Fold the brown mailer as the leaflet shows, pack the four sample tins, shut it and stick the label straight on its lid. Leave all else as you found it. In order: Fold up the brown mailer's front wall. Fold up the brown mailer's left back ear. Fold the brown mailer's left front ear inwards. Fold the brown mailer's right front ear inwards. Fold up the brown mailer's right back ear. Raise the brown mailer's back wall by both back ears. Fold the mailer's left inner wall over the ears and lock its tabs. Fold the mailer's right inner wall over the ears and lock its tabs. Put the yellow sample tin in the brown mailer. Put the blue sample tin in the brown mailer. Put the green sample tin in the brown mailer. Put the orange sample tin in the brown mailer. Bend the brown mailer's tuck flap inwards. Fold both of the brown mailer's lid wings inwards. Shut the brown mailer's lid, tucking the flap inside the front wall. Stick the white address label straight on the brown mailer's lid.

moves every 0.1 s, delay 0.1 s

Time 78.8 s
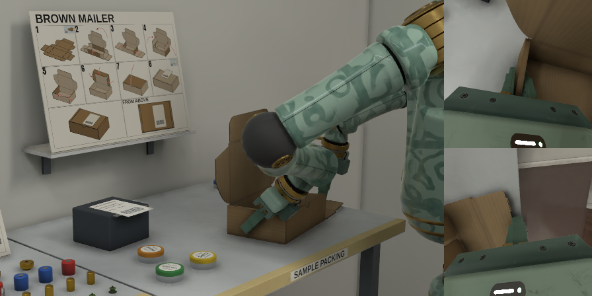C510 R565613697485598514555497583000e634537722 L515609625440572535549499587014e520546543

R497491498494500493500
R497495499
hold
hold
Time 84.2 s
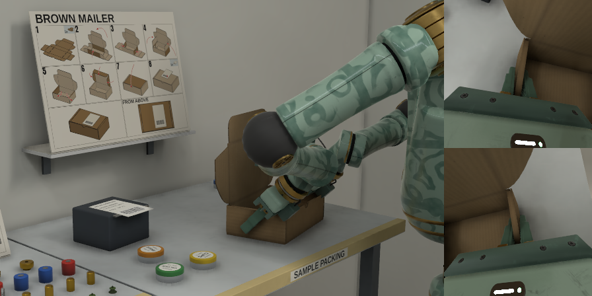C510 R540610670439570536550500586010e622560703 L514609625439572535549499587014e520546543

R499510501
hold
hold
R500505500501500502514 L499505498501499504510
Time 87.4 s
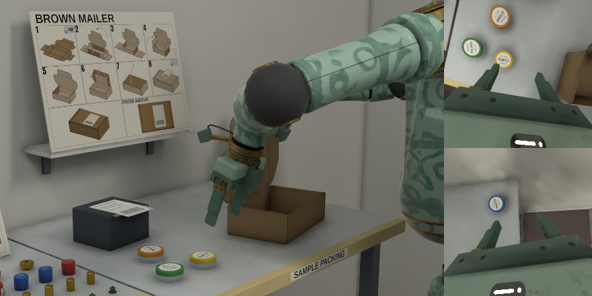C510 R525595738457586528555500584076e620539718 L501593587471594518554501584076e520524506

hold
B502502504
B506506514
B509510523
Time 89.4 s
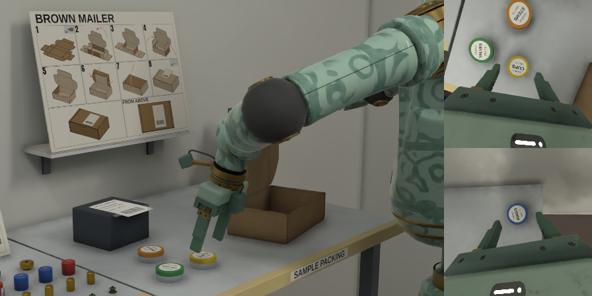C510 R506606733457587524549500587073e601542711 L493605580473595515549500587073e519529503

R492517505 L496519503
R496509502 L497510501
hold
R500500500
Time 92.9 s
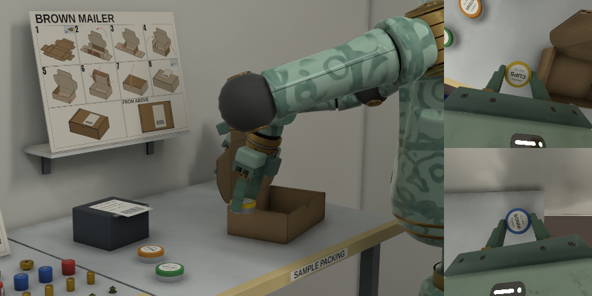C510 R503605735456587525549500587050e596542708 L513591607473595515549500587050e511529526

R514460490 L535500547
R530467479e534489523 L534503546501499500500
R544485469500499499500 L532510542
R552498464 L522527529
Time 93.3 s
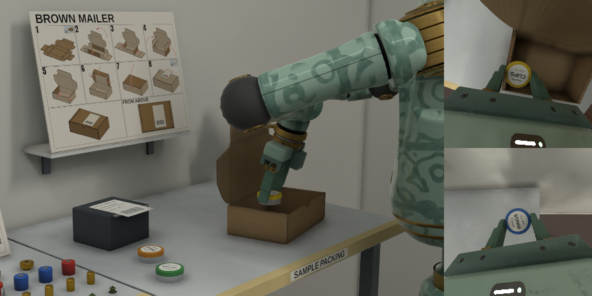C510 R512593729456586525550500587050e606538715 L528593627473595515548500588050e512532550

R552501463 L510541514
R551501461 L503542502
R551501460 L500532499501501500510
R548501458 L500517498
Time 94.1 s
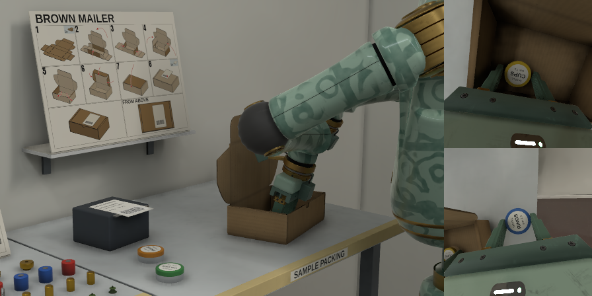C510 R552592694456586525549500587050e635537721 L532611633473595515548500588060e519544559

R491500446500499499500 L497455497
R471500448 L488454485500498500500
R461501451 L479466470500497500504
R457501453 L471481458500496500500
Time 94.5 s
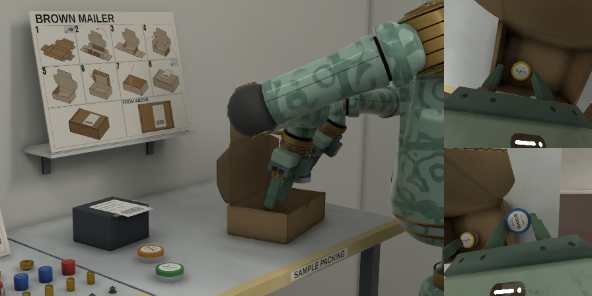C510 R546593672457587524548499588050e622548714 L529595628473595515547500588062e515536556

R459506457e451517464 L466493453499495500500
R469524471 L465499451499495500500
R480540486 L466499451499495500504
R491542495499499501500 L466499451500495500500
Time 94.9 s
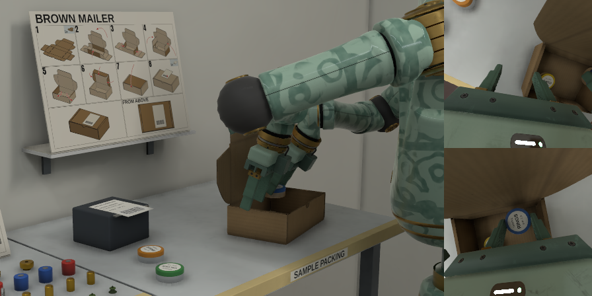C510 R531600657457587525548499587050e602557699 L515592608472595513541500591068e511531535

R498534499499499501510 L466499451500495500503
R501519501 L466500450500495500500
R501507501 L465500451499495500500
L465500451499495500500
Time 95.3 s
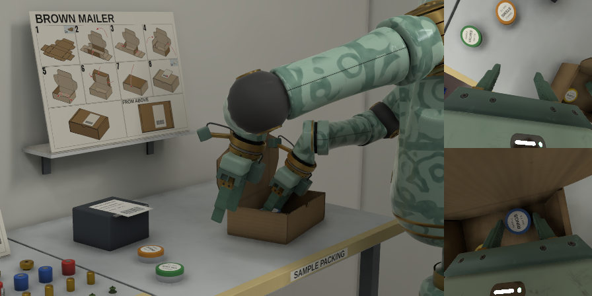C510 R530611656457587524548500588060e603561696 L500592587471595511534499594071e514527512

R501496500 L466499451500495500504
R503475499e497494505 L466499451500495501500
R507455500e495490509 L468499454500495501500
R517452510499500497500 L480500471
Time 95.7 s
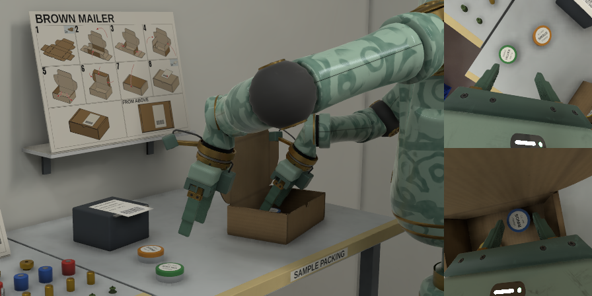C510 R530605656456587524548500588060e603560697 L485592567470595509528500596075e522522496

R528461522497500494500
R537475533496501492500 L500499500
R542486539495501490500
R545491540495500489500
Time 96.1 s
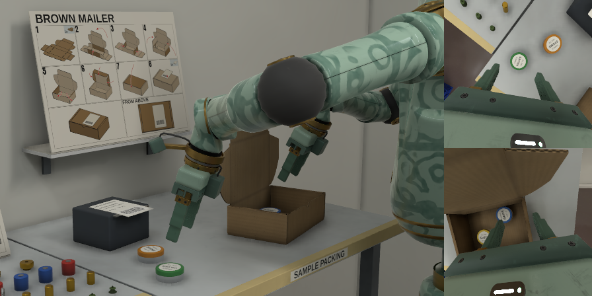C510 R543590666464591520548500588060e609553706 L482592562470595508526500597075e524521492

R545491540494500489500
R546491541494500489500
R543492539495500490500
R527495524497500493500
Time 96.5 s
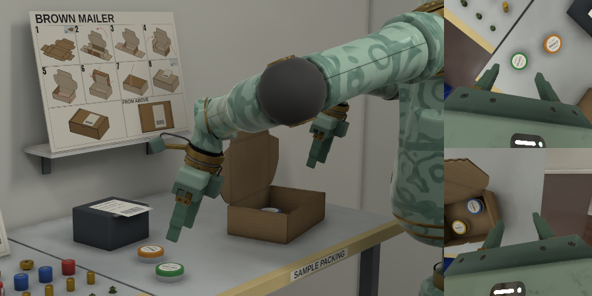C510 R561586683478597512547500588060e628540720 L482592562470595508526500597075e524521492

R510498509
hold
hold
hold
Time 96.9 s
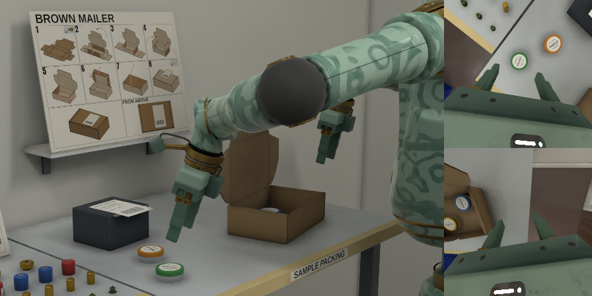C510 R565586687482598510547500588060e636534723 L482592562470595508526500597075e524521492

R501499500
L500499500
L501499500
hold
L501499500
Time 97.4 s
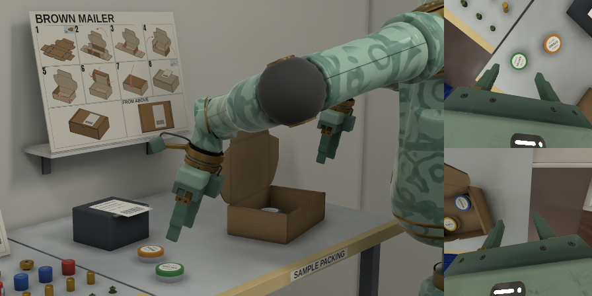C510 R566586687482598510547500588060e635534723 L482592562470595508526500597075e524521492

hold
hold
L496516502500499500500e495504508
L493533505500499499497
L491539505
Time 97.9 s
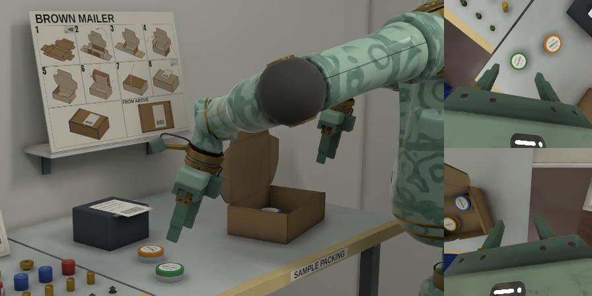C510 R566586687482598510547500588060e635534723 L482594562470595508525500597075e524521493

L491537504500500500500
L492529502
L494521501
L497511500
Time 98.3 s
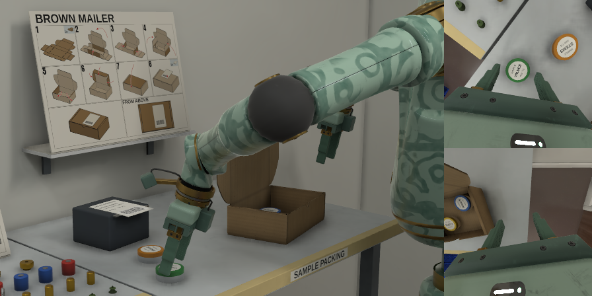C510 R566586687482598510547500588060e635534723 L478609564471595508525500597072e521528499

hold
hold
L500499500500500500471
hold
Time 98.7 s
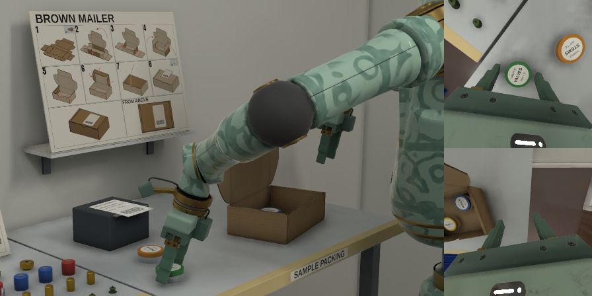C510 R566586687482598510547500588060e635534723 L477612564471595508525500597072e521529500

hold
hold
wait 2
L501497500500500500490
L501485500
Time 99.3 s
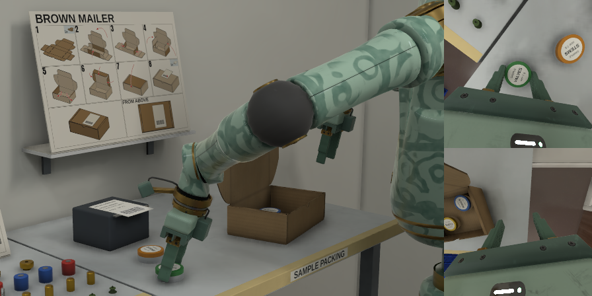C510 R566586687482598510547500588060e635534723 L477612564471595508525500597050e521529500

L500474500
L500480500
hold
hold
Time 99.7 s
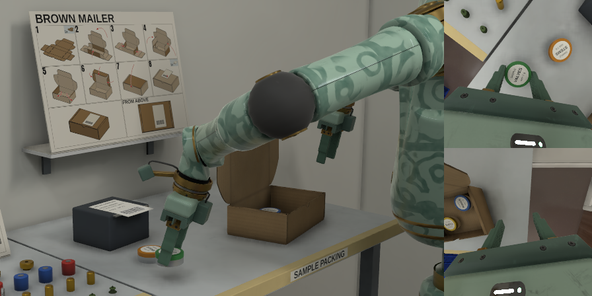C510 R566586687482598510547500588060e635534723 L477604564471595508525500597050e521526498

L500500500
hold
hold
L504477505
L509457512
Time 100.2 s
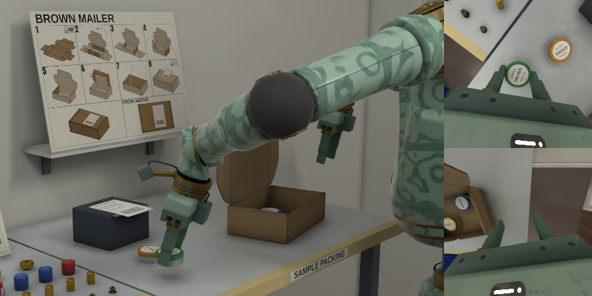C510 R566586687482598510547500588060e635534723 L477604564471595507525500597050e521526498

L520463526500502500500
L530483539500504500500
L535495547499504500500e484505531
L536499548500504500500e484506537
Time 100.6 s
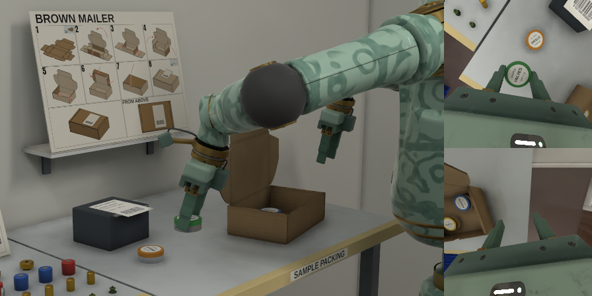C510 R566586687482598510547500588060e635534723 L487592577471595509528500596050e519523501

L537500548500504500500
L537499548500504500500
L537499548500504500500
L537500548501504500500
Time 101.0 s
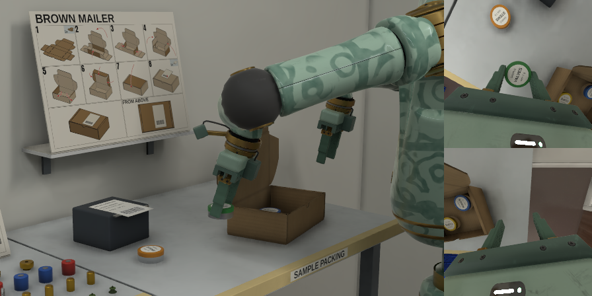C510 R566586687482598510547500588060e635534723 L502591598471595510534501594050e512527518

L537500548501505500500
L537500548500505500500
L537499548500504500500
L537499548501504500500
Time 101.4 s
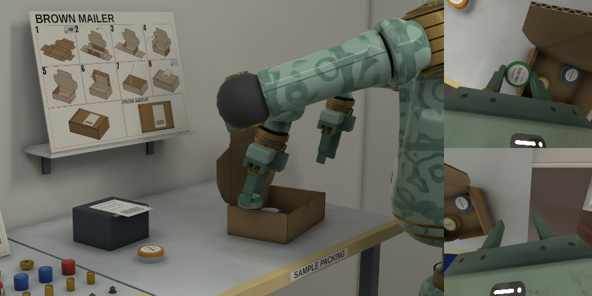C510 R566586687482598510547500588060e635534723 L517592618471595512540501592050e510530541

L537500547501504500500
L537500547501504500500
L537502547501504500500
L534508544501504500500
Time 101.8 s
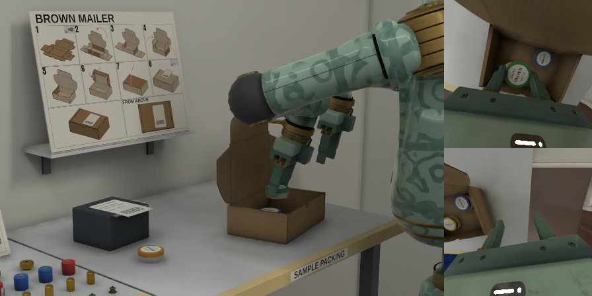C510 R566586687482598510547500588060e635534723 L533592639472595514545500589050e515532564

L524525530501503500500
L513541515
L504542504501501500500
L500533500500501500510
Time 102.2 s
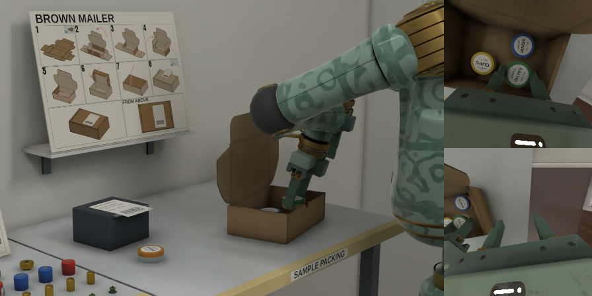C510 R566586687482598510547500588060e635534723 L542604650472595514547500588050e525539578

L499518499
L500506499
L500501498
hold
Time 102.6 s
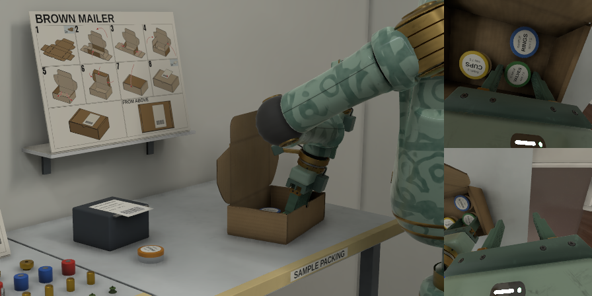C510 R566586687482598510547500588060e635534723 L542611650473595514548501588060e528544578

hold
L500496500
L500475500
L497455498
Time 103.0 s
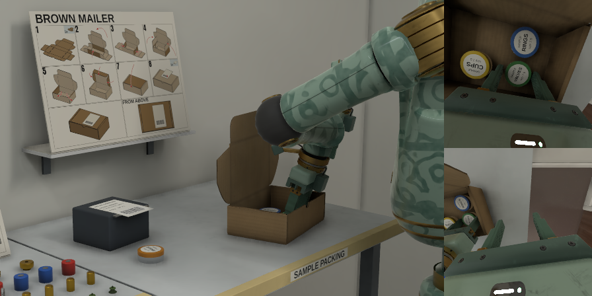C510 R566586688482598510547500588060e635534723 L542609650473595514548501588060e528544577

L487453487
L477465473500500500503
L468481463
L463492457
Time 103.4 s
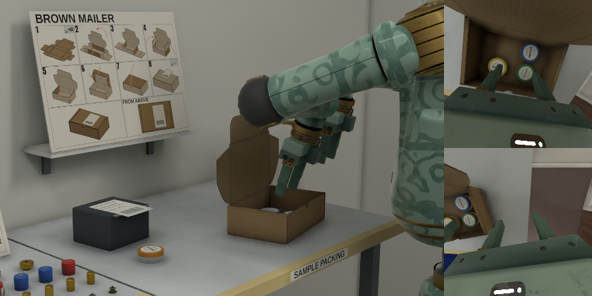C510 R566586688482598510547500588060e635534723 L535592643472595515548500587063e519535572

L461498455
L461499455499500500504
L461500455
L461500455
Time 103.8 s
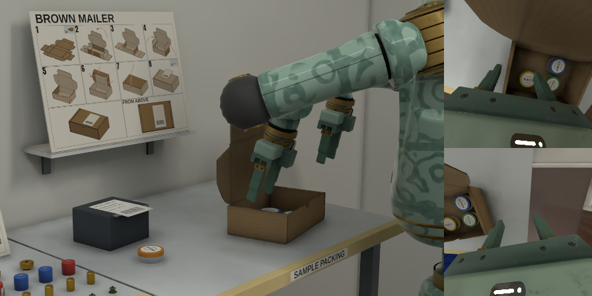C510 R566586687482598510547500588060e635534723 L519591624473595515549500587067e512532550

L461500456
L460499457500500500505
L457499461
L454500465
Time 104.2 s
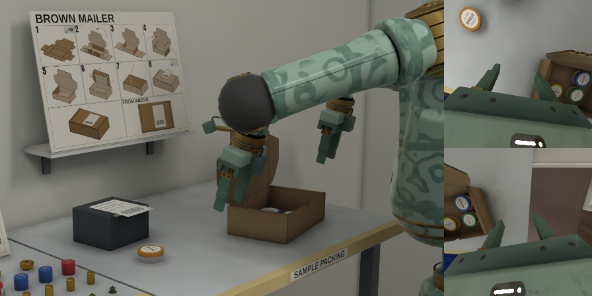C510 R566586687482598510547500588060e635534723 L502591605473595515549500587072e511529528

L451500468
L450500469500500500504
L450500470e503491483
L453500472
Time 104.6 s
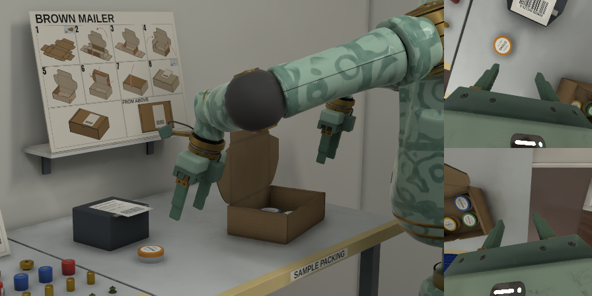C510 R566586687482598510547500588060e635534723 L481592592473595515549500587076e513527515

L471499483500500501500
L490499494
hold
hold
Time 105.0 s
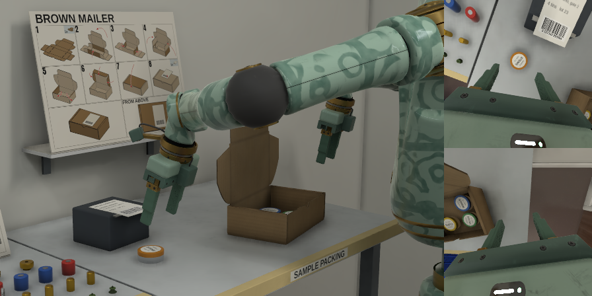C510 R566586687482598510547500588060e635534723 L471592586473595515549500587076e514525512

L494516501500500500497
L487532502
L486539503499501500500
L488536504
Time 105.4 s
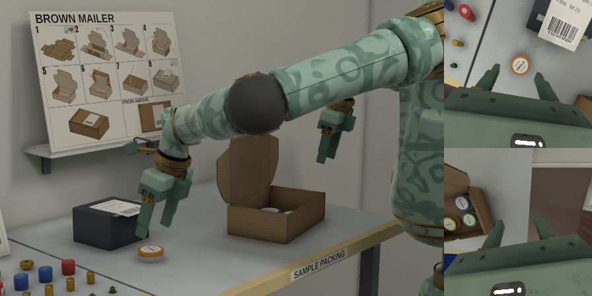C510 R566586687482598510547500588060e635534723 L467600586473595515549500587073e514528515

L491529504
L494521503
L497511501
L499504500
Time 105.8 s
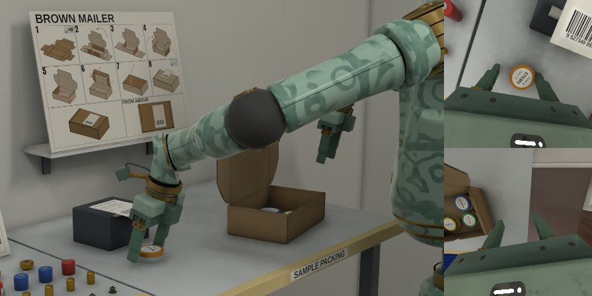C510 R566586687482598510547500588060e635534723 L463612588473595515550501587073e514534521

hold
L501499500500500500471
hold
hold
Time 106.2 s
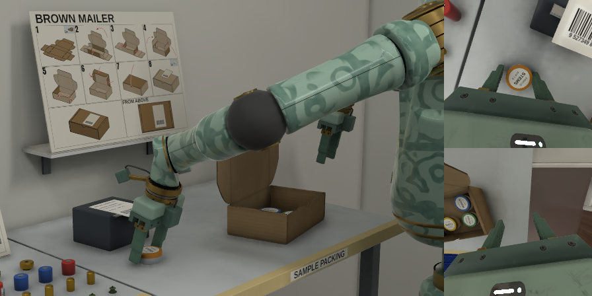C510 R566586687482598510547500588060e635534723 L463612588473595515550501587050e514535522

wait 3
L500497500500500500490
L500485500
L500474500
L500480500
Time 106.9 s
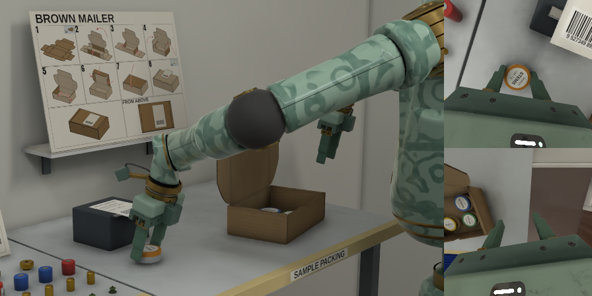C510 R566586687482598510547500588060e635534723 L463610588473595515550501587050e514534521

L501492500
hold
hold
hold
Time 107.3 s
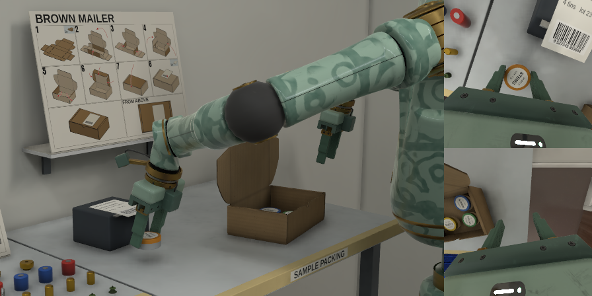C510 R566586687482598510547500588060e635534723 L463604588473595515550501587050e514532520

hold
L504478501
L512459503
L529464507e498481488
L546482510500499500500
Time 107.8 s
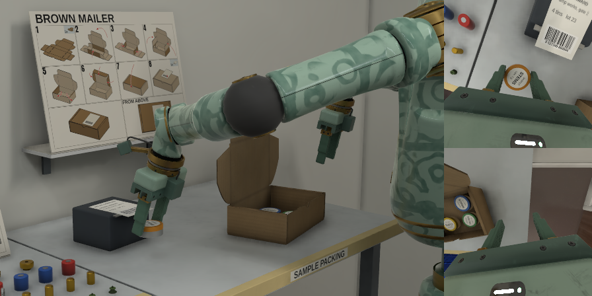C510 R566586687482598510547500588060e635534723 L465596588473595515550501587050e513528517

L554494512
L556499513
L557500514500500499500
L556500515
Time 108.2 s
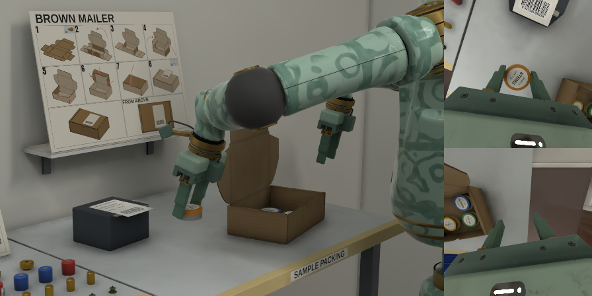C510 R566586687482598510547500588060e635534723 L486591593472595515549501587050e513526515

L553500520
L548500527
L537500539
L525501549
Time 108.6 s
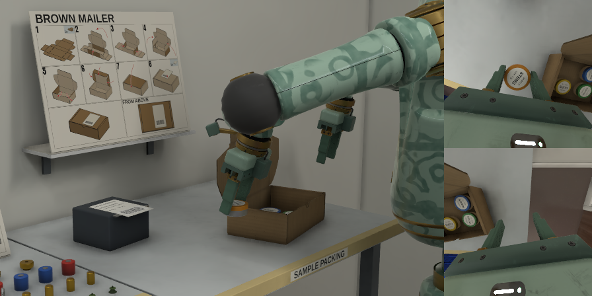C510 R566586687482598510547500588060e635534723 L508591602472595515549500587050e512529523

L518500554501499500500
L515500555501499500500
L514504554
L512511550
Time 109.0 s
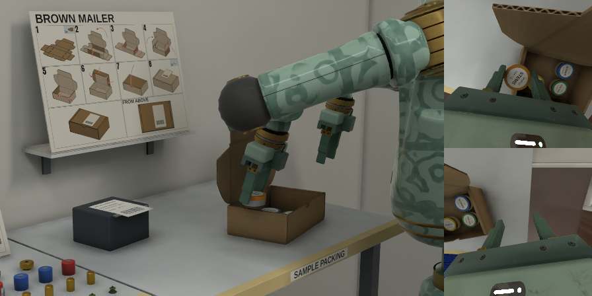C510 R566586687482598510547500588060e635534723 L517592624473595514548500588050e511532547

L506527534
L500541517
L497540505
L498530500501500500510
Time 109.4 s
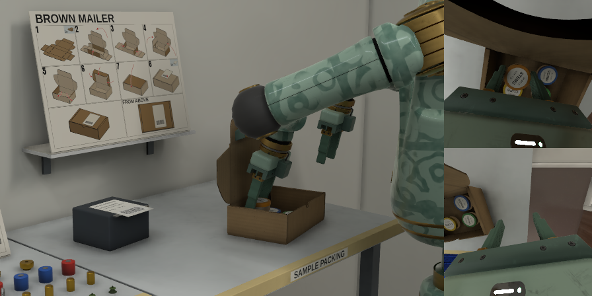C510 R566586688482598510547500588060e635534723 L520603639473595514548501588050e518539562

L500517498
L500507499
hold
L500496499e497495499
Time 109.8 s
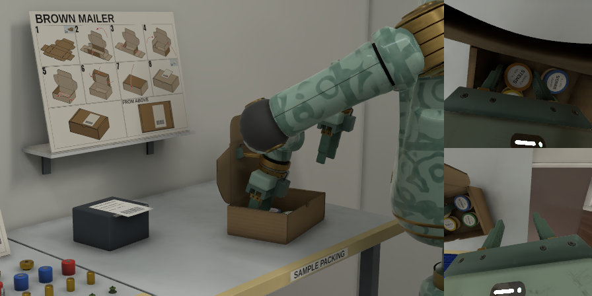C510 R566586688482598510547500588060e635534723 L519611640473595515548500588060e520543562

L502476498e491485498
L503457496501502500497
L501454485501510500500
R499498499500498501497 L499463473502519500497
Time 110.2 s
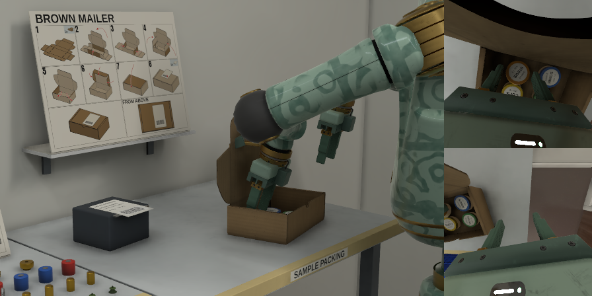C510 R566586688482598510547500588060e635534723 L520602639473595516549499587058e517538560

R489490496499488505500 L496479465502525501500
R479481493497478509500 L494492462503529501497
R475476493496472511500 L494498461503530500500
R474474492496471512500 L493499462503530500497
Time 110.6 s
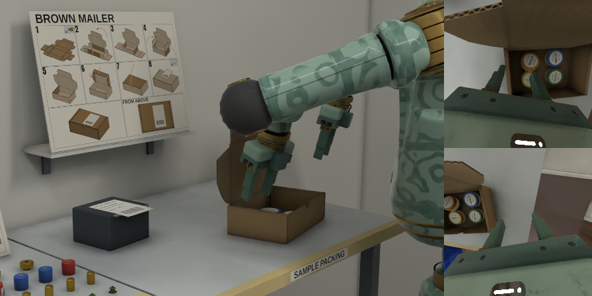C510 R561582686474597504532505595057e636533723 L519592626479594528575497566052e511533541

R475474492497471512500 L488499466503530500500
R475475491497471512497 L482500470503530500497
R476475491496471512500 L474499476503530501500
R476475491496471512500 L470496483503530501500
